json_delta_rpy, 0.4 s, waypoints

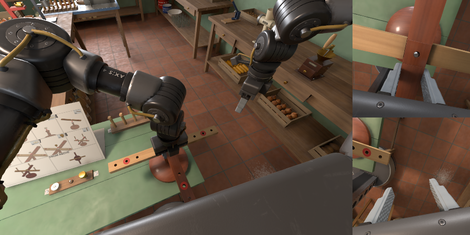R 399 -357 312, 0 0 -100, 61 -79 0, 65. L 339 -62 189, 0 0 -100, 10 -99 0, 35. Base. Camera 121 -20 703, 58 -17 -80, -28 -96 0

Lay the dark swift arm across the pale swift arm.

{"right": {"position": {"x": 0.2, "y": -0.2, "z": -0.2}}, "left": {"position": {"x": 1.0, "y": -0.6, "z": -9.6}, "rotation": {"roll": 0.4, "pitch": 0.0, "yaw": -0.6}, "grip": 0.22}}
